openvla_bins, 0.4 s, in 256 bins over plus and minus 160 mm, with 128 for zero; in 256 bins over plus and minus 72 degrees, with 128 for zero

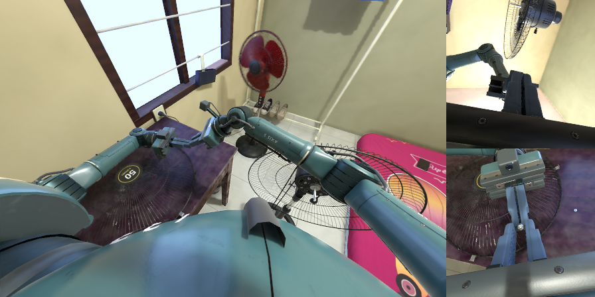R -108 -27 562, -76 31 58, 19 -74 65, 15. L -132 -17 581, 98 14 -13, 19 -74 65, 2. Base. Head 11 49. Camera 1395, 0 -66 -75

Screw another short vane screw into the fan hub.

125 129 130 128 128 128 35 128 128 128 128 128 128 0 128 128 128 128 128
